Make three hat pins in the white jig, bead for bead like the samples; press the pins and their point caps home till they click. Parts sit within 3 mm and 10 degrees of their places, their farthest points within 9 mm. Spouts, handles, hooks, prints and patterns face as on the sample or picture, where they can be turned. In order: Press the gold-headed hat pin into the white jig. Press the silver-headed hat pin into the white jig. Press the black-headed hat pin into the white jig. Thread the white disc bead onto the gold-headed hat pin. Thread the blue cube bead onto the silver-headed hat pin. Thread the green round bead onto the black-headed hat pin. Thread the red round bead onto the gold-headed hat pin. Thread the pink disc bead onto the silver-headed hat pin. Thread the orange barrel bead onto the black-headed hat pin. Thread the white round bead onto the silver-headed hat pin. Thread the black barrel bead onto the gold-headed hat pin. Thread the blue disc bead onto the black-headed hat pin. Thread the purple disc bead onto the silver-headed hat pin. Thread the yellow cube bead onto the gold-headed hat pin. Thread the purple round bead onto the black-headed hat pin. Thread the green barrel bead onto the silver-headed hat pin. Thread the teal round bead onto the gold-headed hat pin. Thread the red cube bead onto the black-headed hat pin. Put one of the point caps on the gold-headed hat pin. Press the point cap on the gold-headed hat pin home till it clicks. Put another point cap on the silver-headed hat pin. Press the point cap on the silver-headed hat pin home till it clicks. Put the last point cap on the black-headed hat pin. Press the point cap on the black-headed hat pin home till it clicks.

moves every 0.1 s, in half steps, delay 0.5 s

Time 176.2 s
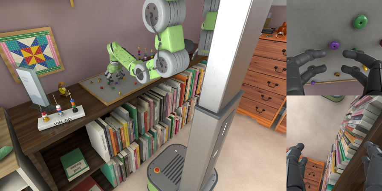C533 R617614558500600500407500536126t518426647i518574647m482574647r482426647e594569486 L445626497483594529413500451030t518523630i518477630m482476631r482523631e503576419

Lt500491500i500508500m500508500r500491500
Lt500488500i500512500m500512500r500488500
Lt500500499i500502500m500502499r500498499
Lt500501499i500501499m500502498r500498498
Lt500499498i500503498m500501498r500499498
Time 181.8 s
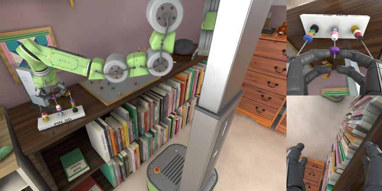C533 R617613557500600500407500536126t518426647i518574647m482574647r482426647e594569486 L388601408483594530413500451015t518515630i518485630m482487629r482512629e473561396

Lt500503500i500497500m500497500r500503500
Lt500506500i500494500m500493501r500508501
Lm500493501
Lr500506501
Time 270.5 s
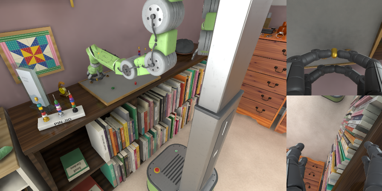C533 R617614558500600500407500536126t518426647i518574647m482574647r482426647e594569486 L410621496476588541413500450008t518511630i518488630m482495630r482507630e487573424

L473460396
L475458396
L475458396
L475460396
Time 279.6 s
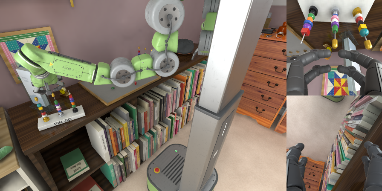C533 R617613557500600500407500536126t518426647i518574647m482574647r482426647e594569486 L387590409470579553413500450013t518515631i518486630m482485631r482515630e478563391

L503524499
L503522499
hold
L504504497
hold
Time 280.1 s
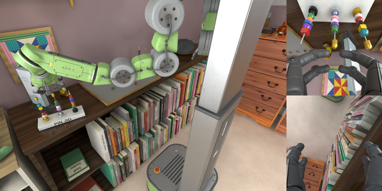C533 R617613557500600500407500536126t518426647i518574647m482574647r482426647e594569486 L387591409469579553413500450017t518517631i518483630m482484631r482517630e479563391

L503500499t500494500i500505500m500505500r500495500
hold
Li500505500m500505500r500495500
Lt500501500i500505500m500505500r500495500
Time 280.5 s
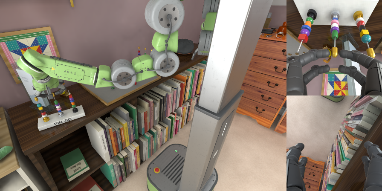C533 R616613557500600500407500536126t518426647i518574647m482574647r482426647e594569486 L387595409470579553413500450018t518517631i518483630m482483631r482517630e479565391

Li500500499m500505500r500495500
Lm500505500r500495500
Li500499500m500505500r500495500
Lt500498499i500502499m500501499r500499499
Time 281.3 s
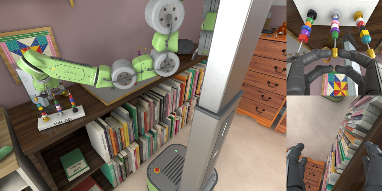C533 R617613557500600500407500536126t518426647i518574647m482574647r482426647e594569486 L387595409470579553413500450011t518514631i518487630m482492631r482508631e479565391

hold
L501494498
hold
hold
L503496499t500495497i500508496m500507496r500493497
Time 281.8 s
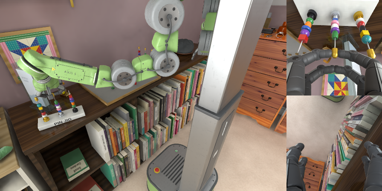C533 R616613557501600500407500536126t518426647i518574647m482574647r482426647e594569486 L387595409470579553413500450007t518512630i518489630m482495629r482506629e479565391

L503498499t500498499i500503499m500502499r500498499
Lt500501500i500499500m500499500r500501500
Lm500499500
Lt500502499i500498499m500498499r500502499
L503500499t500502499i500498499m500498499r500502499
Lt500506500i500495499m500493500r500507500
Li500495500m500490501r500509501
Lt500502500i500497500
Lr500505501
Lt500499500
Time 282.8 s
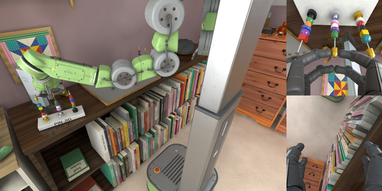C533 R617613557500600500407500536126t518426647i518574647m482574647r482426647e594569486 L387595409469579553413500450012t518514630i518486631m482493630r482508629e479565391

Lm500499500
hold
hold
L503476499
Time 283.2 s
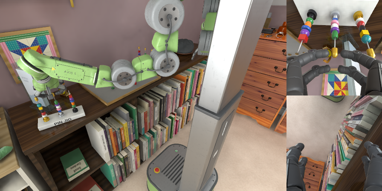C533 R616613557500600500407500536126t518426647i518574647m482574647r482426647e594569486 L387595409470579553413500450020t518518630i518482630m482483630r482517630e479565391

L505456504
L520458532
L537482565
L549504586498500499500
L552516594
L554522595496502498500
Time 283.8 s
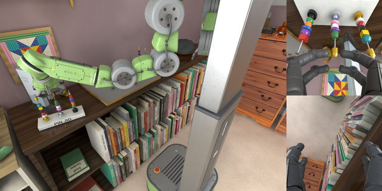C533 R616613557500600500407500536126t518426647i518574647m482574647r482426647e594569486 L387594409470579553413500450020t518518631i518482630m482482630r482518630e479565391

L555524593497502496500
L557524593
L558526591499500497500
L560526592496500498500
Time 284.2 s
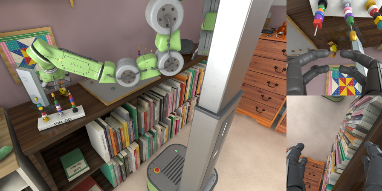C533 R616613557501600500407500536126t518426647i518574647m482574647r482426647e594569486 L393589420469579553413500450020t518518631i518482630m482482630r482518630e485565396

L560526592
L563526591497502496500
L564526587
L565524585499500497500
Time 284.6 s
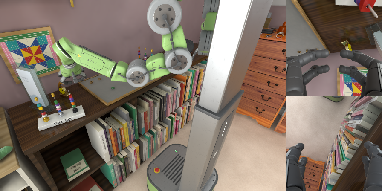C533 R617613558501600500407500536126t518426647i518574647m482574647r482426647e594569486 L404594440471581551413500450020t518518631i518482630m482482630r482518630e495570402

L566526583498500499500
L568526584496500498500
L571524583m500499500
L571524582499502497500
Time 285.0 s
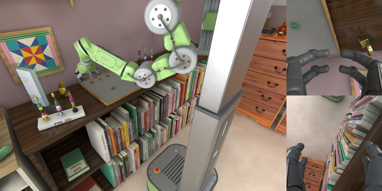C533 R617613557500600500407500536126t518426647i518574647m482574647r482426647e594569486 L417600459472583549413500450020t518518631i518482630m482482630r482518630e504573405

L572526580497502496500
L572526580
L575524579499500497500
L577526575497500496500
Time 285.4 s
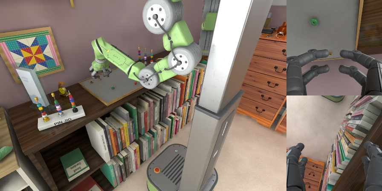C533 R617613557500600500407500536126t518426647i518574647m482574647r482426647e594569486 L430606476473584546413499450020t518518631i518482630m482482630r482518630e509575406

L579526576
L579524574496502498500
L578524572
L574524567499500497500
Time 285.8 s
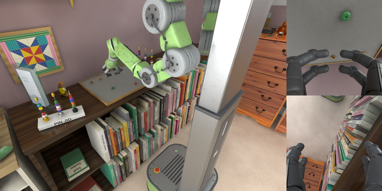C533 R617614558500600500407500536126t518426647i518574647m482574647r482426647e594569486 L445611494474586545413500450020t518518631i518482630m482482630r482518630e511576409

L569522560499500497500
L553514546
L537508529
L518504513
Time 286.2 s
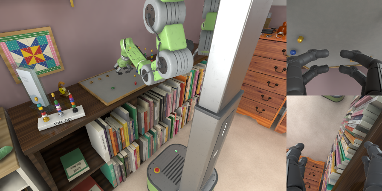C533 R617614558500600500407500536126t518426647i518574647m482574647r482426647e594569486 L461617510475587542413500450020t518518631i518482630m482482630r482518630e511576415

hold
L501498498
L499498497498500499500
hold
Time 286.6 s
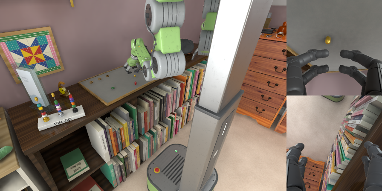C533 R617614558500600500407500536126t518426647i518574647m482574647r482426647e594569486 L475621522476588541413500450020t518518631i518482630m482481630r482518630e512575423

hold
hold
hold
L500498496
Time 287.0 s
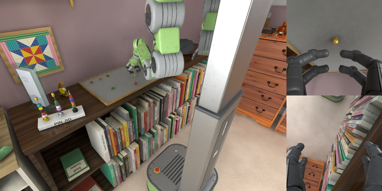C533 R617614558500600500407500536126t518426647i518574647m482574647r482426647e594569486 L478622524476588541413500450020t518518631i518482630m482481630r482518630e512575424

L498498495
hold
hold
hold
L500516496
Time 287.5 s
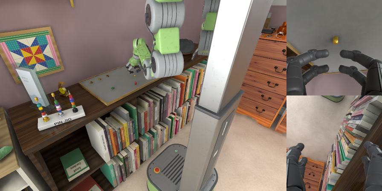C533 R617614558500600500407500536126t518426647i518574647m482574647r482426647e594569486 L478622525477589540413500450020t518518631i518482630m482481630r482518630e512575425

L501532494
L502540492
L500534496
L500520496
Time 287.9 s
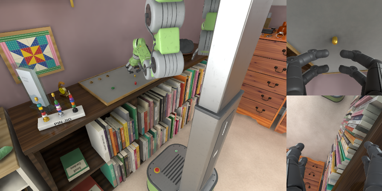C533 R617614558500600500407500536126t518426647i518574647m482574647r482426647e594569486 L477622524477588540413500450020t518518631i518482630m482481630r482518630e512575425

L499506497
hold
Lt500497500i500502500m500503500r500498500
Lt500495500i500505500m500505500r500496500
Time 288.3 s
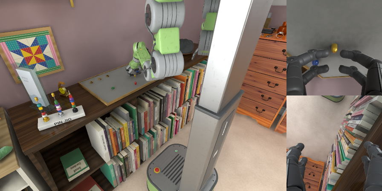C533 R617614558500600500407500536126t518426647i518574647m482574647r482426647e594569486 L477628524477589540413500450020t518518631i518482630m482481630r482518630e512577424

hold
Lt500496500i500505500m500505500r500496500
Lt500497500i500505500m500505500r500496500
Lt500502500i500500501m500505500r500496500
Li500499500m500505500r500496501
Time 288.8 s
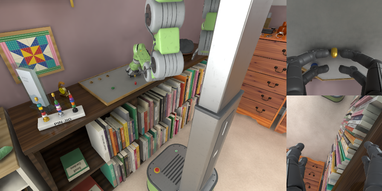C533 R617614558500600500407500536126t518426647i518574647m482574647r482426647e594569486 L477630524477588540413500450019t518517631i518482630m482482630r482518630e512577423

Lm500505500r500496500
Lm500505500r500495500
Lr500495500
Lt500497499i500503499m500502499r500498499
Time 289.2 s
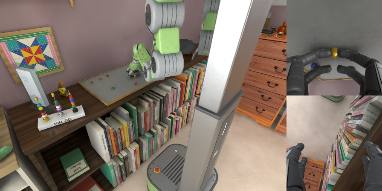C533 R617614558500600500407500536126t518426647i518574647m482574647r482426647e594569486 L477630524477588540413500450010t518513631i518487631m482488631r482513630e512577423

Lt500495498i500507497m500505497r500496497
Lt500494500i500505500m500502499r500497499
Lt500499500i500501499m500502499r500498499
Lt500497498i500504497m500505497r500495497
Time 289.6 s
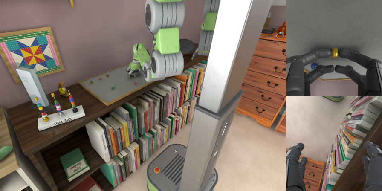C533 R617614558500600500407500536126t518426647i518574647m482574647r482426647e594569486 L477630524477589540413500450013t518515631i518486631m482494631r482508631e512577423

Lt500497497i500506496m500507496r500493496
hold
Lt500496498
Li500506498r500493497
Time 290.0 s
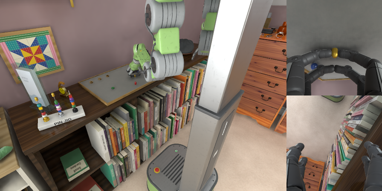C533 R617614558500600500407500536126t518426647i518574647m482574647r482426647e594569486 L477630524477588540413500450009t518513630i518488630m482494631r482507630e512577423

hold
hold
L492480489
L481462480
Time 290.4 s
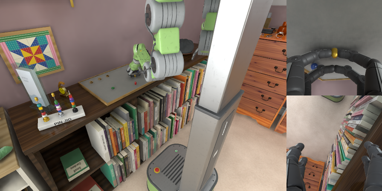C533 R617614558500600500407500536126t518426647i518574647m482574647r482426647e594569486 L477630524477589540413500450008t518512630i518488630m482495630r482506630e512577423

L463452462
L447456445
L433458432
L426464424
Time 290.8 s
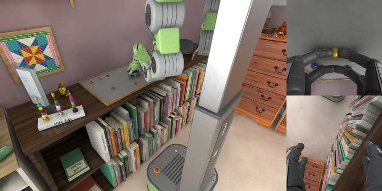C533 R617614558500600500407500536126t518426647i518574647m482574647r482426647e594569486 L477629523477589540413500450008t518512630i518488630m482495630r482506630e512577423

L422466418500500500500
L421468415
L422466413
L425468412
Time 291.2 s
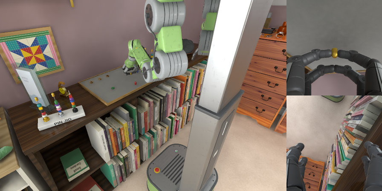C533 R617614558500600500407500536126t518426647i518574647m482574647r482426647e594569486 L469621515477588541413500450008t518512630i518488630m482495630r482506630e511576419

L428466411
L430468410
L432466407
L433468405
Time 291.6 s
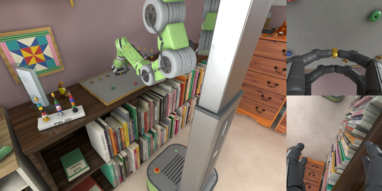C533 R617614558500600500407500536126t518426647i518574647m482574647r482426647e594569486 L451613497477588541413500451008t518512630i518488630m482495630r482506630e510575410

L437468405
L438466403
L442466400
L443468399
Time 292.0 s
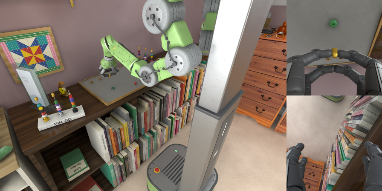C533 R617614558500600500407500536126t518426647i518574647m482574647r482426647e594569486 L438607481477588541413500451008t518512630i518488630m482495630r482506630e509573408

L445468398
L448468397
L450466398
L453468397
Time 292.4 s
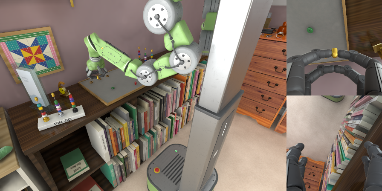C533 R617613558500600500407500536126t518426647i518574647m482574647r482426647e594569486 L424600461477588541413500451008t518512630i518488630m482495630r482506630e506571406

L457472401
L461480407
L472494430
L483506454
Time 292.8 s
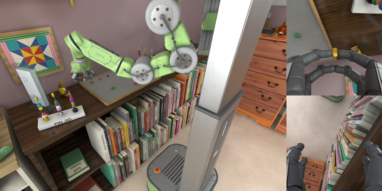C533 R617613557500600500407500536126t518426647i518574647m482574647r482426647e594569486 L413594441477588541413500451008t518512630i518488630m482495630r482506630e500567404

L494508477
hold
hold
hold
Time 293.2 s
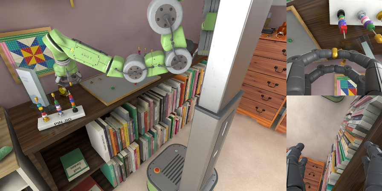C533 R617613557500600500407500536126t518426647i518574647m482574647r482426647e594569486 L404589421477588541413500451008t518512630i518488630m482495630r482506630e491562399

hold
hold
L502500501
hold
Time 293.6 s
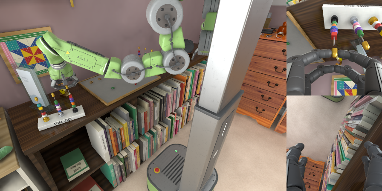C533 R617613557500600500407500536126t518426647i518574647m482574647r482426647e594569486 L402591417477588541413500451008t518512630i518488630m482495630r482506630e489562398

hold
hold
L503506499
L504514497
L501516498
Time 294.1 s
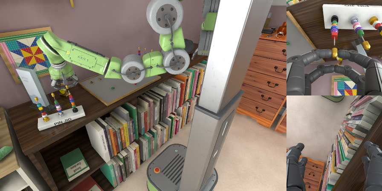C533 R617613557500600500407500536126t518426647i518574647m482574647r482426647e594569486 L402591418477588541413500450008t518512630i518488630m482495630r482506630e489562398

L501514498
L501512498
L503512499
L503506499
hold
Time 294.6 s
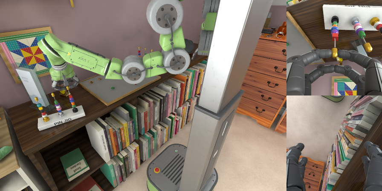C533 R617613557500600500407500536126t518426647i518574647m482574647r482426647e594569486 L403593418477588541413500450008t518512630i518488630m482495630r482506630e489563398

hold
Lt500497499i500505498m500505498r500495498
Lt500499499i500502499m500502499r500498499
Lt500501500i500499500m500499500r500501500
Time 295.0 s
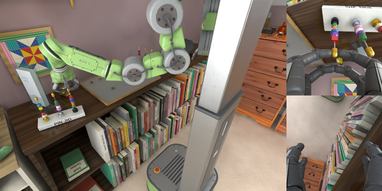C533 R617613557500600500407500536126t518426647i518574647m482574647r482426647e594569486 L402595418477588541413500450008t518512630i518488630m482495630r482506630e490564398

Lt500501500
Lt500502500i500498500m500498500r500502500
L501500498t500502500i500497500m500498500r500502500
Lt500505500i500495500m500493500r500507500
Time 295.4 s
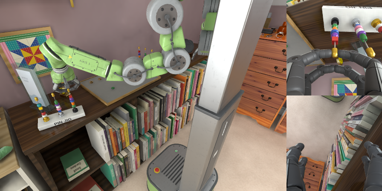C533 R617613557500600500407500536126t518426647i518574647m482574647r482426647e594569486 L402595418477588541413500450008t518512630i518488630m482494631r482506631e490565398

Lt500503500i500496500m500491500r500508500
Lt500501500i500499500
Lt500499500
L503496499502500501500
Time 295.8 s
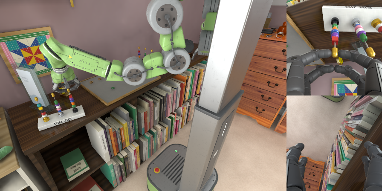C533 R617613557500600500407500536126t518426647i518574647m482574647r482426647e594569486 L402595418477588541413500450012t518515631i518487631m482493631r482508631e490565398

L504488497509500504500
L502480496515500510500
L502474496521500512500
L503474495521500512500
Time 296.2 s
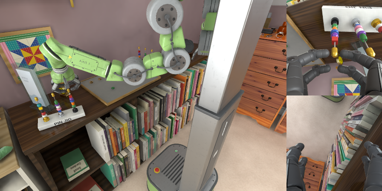C533 R617613557500600500407500536126t518426647i518574647m482574647r482426647e594569486 L402596418477588541413500450018t518517631i518483631m482484631r482516631e490565398

L502482496514500507500
hold
hold
Lt500496500i500503500m500504499r500497499
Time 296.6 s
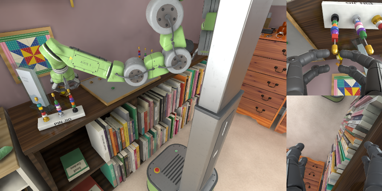C533 R617613557500600500407500536126t518426647i518574647m482574647r482426647e594569486 L402593418473584547413500450017t518517631i518484630m482483631r482516631e491565397

Lt500494500i500505500m500506499r500494499
Li500505500
Lt500496500i500505500m500505500r500495500
Lt500497500i500505500m500505500r500495500
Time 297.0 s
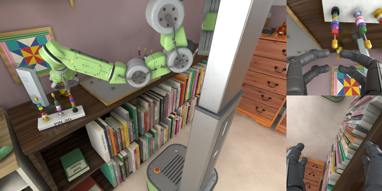C533 R617613557500600500407500536126t518426647i518574647m482574647r482426647e594569486 L402590417470579554413500450017t518517631i518484630m482483631r482516631e493566396

Lt500497500i500505500m500505500r500495500
Lt500496500i500505500m500505500r500495500
Lt500496500i500505500m500504500r500496500
Lt500498500i500501500m500501500r500499500
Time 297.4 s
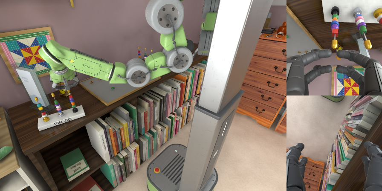C533 R617613557500600500407500536126t518426647i518574647m482574647r482426647e594569486 L402590418470579554413500450006t518511631i518489631m482489630r482511630e493566396

Lt500495497i500509495m500509495r500491495
Lt500498498i500504497m500505497r500495497
Li500504498
Lm500504498r500496498
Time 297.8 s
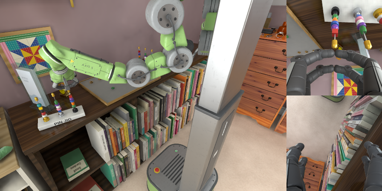C533 R617613557500600500407500536126t518426647i518574647m482574647r482426647e594569486 L402590418470579554413500450000t518508631i518493631m482493631r482507631e493566396

L503500499
L503506499m500503498r500497498
L503514499i500503498
L501518498t500499499
L501526498500500500500t500491494i500514491m500514490r500486490
L501532498t500484489i500524482m500524480r500476480
L501536498t500481486i500528477m500529474r500471474
L501536498
